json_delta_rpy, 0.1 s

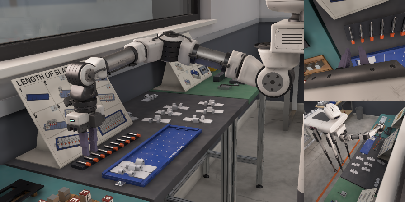R 679 396 65, 0 0 -100, -4 -100 0, 24. Base. Camera 39 1139 477, 48 -83 -28, -87 -48 -5

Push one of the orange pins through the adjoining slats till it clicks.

{"arm": {"position": {"x": 0.6, "y": 0.3, "z": -4.6}, "rotation": {"roll": -0.2, "pitch": -0.1, "yaw": -0.5}}}
